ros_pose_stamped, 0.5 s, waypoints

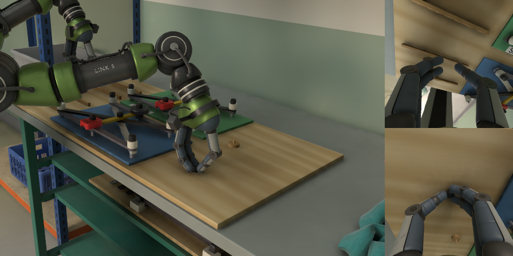R 409 -467 28, 0 0 -100, -19 98 0, 4, tips 0 -12 144, 12 10 146, -12 9 146. L 476 110 106, -1 0 -100, 26 -97 0, 21, tips 0 20 145, 12 -19 146, -12 -18 146. Base. Camera -161 -1029 429, 65 66 -37, 72 -69 4
right_pose: {position: {x: 0.4086, y: -0.4674, z: 0.0283}, orientation: {x: 0.094, y: -0.996, z: 0.001, w: 0.003}}
right_gripper: {position: 0.0041}
right_thumb: {thumb_x: 0.0000, thumb_y: -0.0116, thumb_z: 0.1443}
right_index: {index_x: 0.0115, index_y: 0.0097, index_z: 0.1461}
right_middle: {middle_x: -0.0115, middle_y: 0.0094, middle_z: 0.1459}
left_pose: {position: {x: 0.4760, y: 0.1105, z: 0.1062}, orientation: {x: -0.991, y: -0.130, z: 0.003, w: 0.001}}
left_gripper: {position: 0.0211}
left_thumb: {thumb_x: 0.0000, thumb_y: 0.0197, thumb_z: 0.1450}
left_index: {index_x: 0.0115, index_y: -0.0186, index_z: 0.1464}
left_middle: {middle_x: -0.0115, middle_y: -0.0183, middle_z: 0.1464}
base: {forward: 0.0000, left: 0.0000, turn_left: 0.000}

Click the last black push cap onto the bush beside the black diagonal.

right_pose: {position: {x: 0.4004, y: -0.4181, z: 0.0783}, orientation: {x: 0.160, y: -0.987, z: -0.004, w: 0.002}}
right_gripper: {position: 0.0000}
right_thumb: {thumb_x: 0.0000, thumb_y: 0.0010, thumb_z: 0.1388}
right_index: {index_x: 0.0115, index_y: -0.0007, index_z: 0.1419}
right_middle: {middle_x: -0.0115, middle_y: 0.0004, middle_z: 0.1419}
left_pose: {position: {x: 0.4751, y: 0.1110, z: 0.1063}, orientation: {x: -0.992, y: -0.126, z: 0.002, w: 0.001}}
left_gripper: {position: 0.0203}
left_thumb: {thumb_x: 0.0000, thumb_y: 0.0193, thumb_z: 0.1450}
left_index: {index_x: 0.0115, index_y: -0.0184, index_z: 0.1464}
left_middle: {middle_x: -0.0115, middle_y: -0.0184, middle_z: 0.1463}
base: {forward: -0.0001, left: -0.0001, turn_left: 0.000}
